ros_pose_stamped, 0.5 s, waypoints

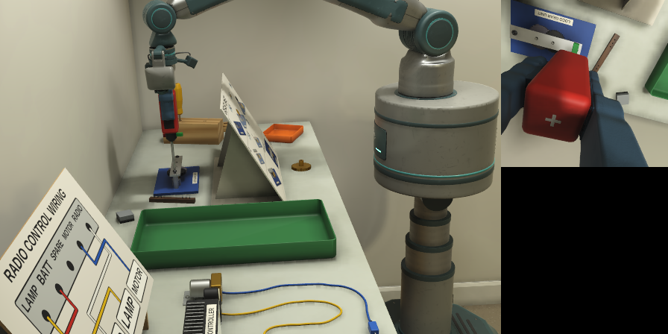R 745 188 221, 0 -2 -100, 0 100 -2, 41. Base. Camera 548 1839 657, 0 -94 -34, -100 2 -5
pose: {position: {x: 0.7453, y: 0.1876, z: 0.2210}, orientation: {x: -0.001, y: 1.000, z: -0.011, w: 0.001}}
gripper: {position: 0.0412}
base: {forward: 0.0000, left: 0.0000, turn_left: 0.000}

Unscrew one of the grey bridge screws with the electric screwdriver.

pose: {position: {x: 0.7451, y: 0.1859, z: 0.2122}, orientation: {x: -0.001, y: 1.000, z: -0.010, w: 0.001}}
gripper: {position: 0.0315}
base: {forward: 0.0000, left: -0.0001, turn_left: 0.000}
